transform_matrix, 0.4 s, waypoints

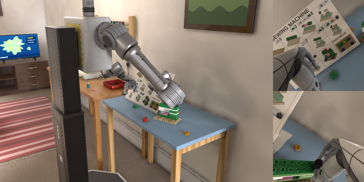R 530 -199 104, 0 0 -100, 99 -15 1, 14, tips 16 30 122, 19 71 123, 7 49 67, -11 47 60. L 413 156 112, 1 0 -100, -100 0 -1, 29, tips 15 -20 122, 16 -82 123, 7 -47 80, -11 -43 71. Base. Camera -512 -1299 687, 53 79 -31, 83 -56 -1
right matrix: 0.151 0.989 0.005 0.530 0.989 -0.151 -0.004 -0.199 -0.003 0.005 -1.000 0.104; gripper: 0.014; thumb: 0.016 0.030 0.122; index: 0.019 0.071 0.123; middle: 0.007 0.049 0.067; ring: -0.011 0.047 0.060
left matrix: 0.001 -1.000 0.007 0.413 -1.000 -0.001 0.000 0.156 0.000 -0.007 -1.000 0.112; gripper: 0.029; thumb: 0.015 -0.020 0.122; index: 0.016 -0.082 0.123; middle: 0.007 -0.047 0.080; ring: -0.011 -0.043 0.071
base: 0.000 0.000 0.000

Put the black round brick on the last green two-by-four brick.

right matrix: 0.151 0.989 0.004 0.530 0.989 -0.151 -0.003 -0.199 -0.003 0.004 -1.000 0.093; gripper: 0.000; thumb: 0.018 0.052 0.114; index: 0.022 0.049 0.113; middle: 0.007 0.049 0.068; ring: -0.011 0.046 0.061
left matrix: 0.001 -1.000 0.007 0.412 -1.000 -0.001 0.000 0.157 0.000 -0.007 -1.000 0.112; thumb: 0.014 -0.019 0.122; middle: 0.007 -0.047 0.079; ring: -0.011 -0.043 0.070
